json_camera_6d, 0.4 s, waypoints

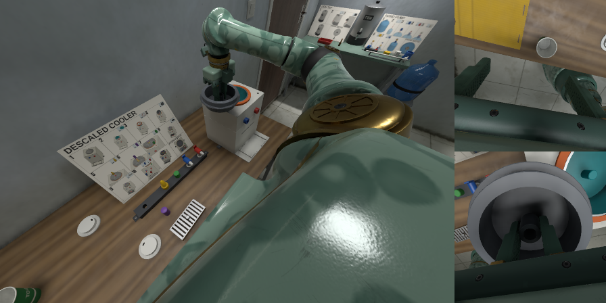R -27 -205 579, -1 59 81, 64 -61 46, 28. L -455 391 112, -1 59 81, 61 -64 47, 110. Base. Camera 670, 0 -60 -80
{"right": {"position": [-0.027, -0.205, 0.579], "rotation": [-0.766, -0.523, 0.373, 0.643, -0.613, 0.460], "gripper": 0.028}, "left": {"position": [-0.455, 0.391, 0.112], "rotation": [-0.794, -0.493, 0.355, 0.608, -0.639, 0.471], "gripper": 0.110}, "base": [0.000, 0.000, 0.000]}

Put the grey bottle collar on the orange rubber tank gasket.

{"right": {"position": [0.031, -0.295, 0.649], "rotation": [-0.783, -0.514, 0.352, 0.622, -0.632, 0.462], "gripper": 0.018}, "left": {"position": [-0.455, 0.391, 0.111], "rotation": [-0.794, -0.493, 0.355, 0.608, -0.639, 0.472], "gripper": 0.110}, "base": [0.000, 0.000, 0.000]}
